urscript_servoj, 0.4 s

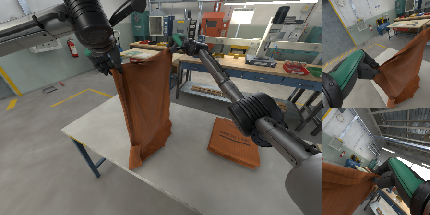R joints 73 19 -31 46 50 -23 -10, 810 -215 568, 77 18 -61, 60 12 79, 0, tips 16 39 124, 22 52 126, 3 48 125, -13 47 121, -27 49 109. L joints 103 32 -77 110 51 -96 104, 513 38 573, 39 -22 -89, -85 -47 -25, 0, tips 14 -43 124, 22 -51 126, 3 -48 126, -12 -47 121, -28 -49 110. Torso joints 438. Base. Head -11 36. Camera 87 -17 713, 79 -16 -59, -20 -98 0
servoj([1.2761, 0.3278, -0.5330, 0.8060, 0.8733, -0.3973, -0.1831]) # right
rq_move(255) # right
set_thumb([0.016, 0.039, 0.124]) # right
set_index([0.022, 0.052, 0.126]) # right
set_middle([0.003, 0.048, 0.125]) # right
set_ring([-0.013, 0.047, 0.121]) # right
set_little([-0.027, 0.049, 0.109]) # right
servoj([1.7951, 0.5638, -1.3515, 1.9144, 0.8924, -1.6820, 1.8140]) # left
rq_move(255) # left
set_thumb([0.014, -0.043, 0.124]) # left
set_index([0.022, -0.051, 0.126]) # left
set_middle([0.003, -0.048, 0.126]) # left
set_ring([-0.012, -0.047, 0.121]) # left
set_little([-0.028, -0.049, 0.110]) # left
set_torso([0.438])
set_base([0.000, 0.000, 0.0000])
set_head([-0.1995, 0.6302])

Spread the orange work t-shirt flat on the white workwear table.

servoj([1.2755, 0.3283, -0.5329, 0.8077, 0.8726, -0.3976, -0.1826]) # right
set_thumb([0.022, 0.082, 0.097]) # right
set_index([0.018, 0.024, 0.111]) # right
set_middle([0.006, 0.035, 0.118]) # right
set_ring([-0.013, 0.047, 0.122]) # right
set_little([-0.027, 0.050, 0.109]) # right
set_thumb([0.021, -0.085, 0.096]) # left
set_index([0.018, -0.024, 0.112]) # left
set_middle([0.006, -0.034, 0.117]) # left
set_base([0.000, 0.000, -0.0001])
